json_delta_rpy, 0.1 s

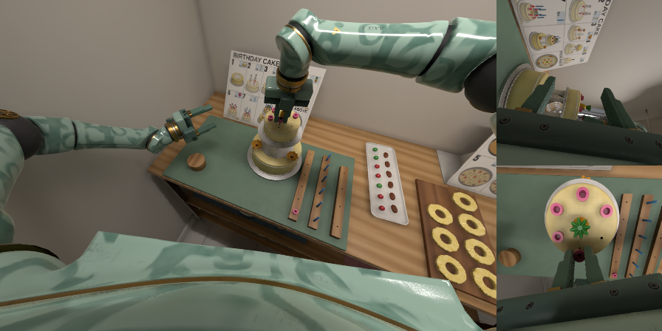R 511 -40 270, 13 1 -99, -1 -100 -1, 17. L 569 206 196, 63 -78 1, 0 1 100, 72. Base. Camera 112 9 614, 53 7 -84, 12 -99 0

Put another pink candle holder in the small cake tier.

{"right": {"position": {"x": -0.1, "y": 0.2, "z": -8.2}, "grip": 0.13}}
